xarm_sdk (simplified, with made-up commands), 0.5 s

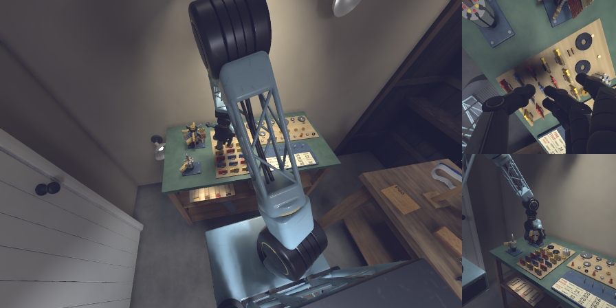R 656 59 161, 14 5 -99, 79 -61 8, 16, tips 0 -19 176, 30 79 178, 0 20 178, -30 19 178. Camera 13 183 904, 60 -16 -79, -26 -96 0
arm.set_servo_cartesian([656.3, 59.3, 160.6, 175.3, -7.1, 53.1])
arm.set_gripper_position(88)
arm.move_thumb(0.0, -18.9, 176.0)
arm.move_index(30.3, 78.8, 178.0)
arm.move_middle(0.0, 20.2, 178.1)
arm.move_ring(-30.3, 18.7, 177.7)

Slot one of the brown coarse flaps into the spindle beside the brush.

arm.set_servo_cartesian([690.1, -0.6, 97.4, 174.8, -7.0, 79.0])
arm.move_thumb(0.0, -18.8, 176.2)
arm.move_index(30.3, 79.5, 178.1)
arm.move_middle(0.0, 20.4, 177.8)
arm.move_ring(-30.3, 19.1, 177.9)
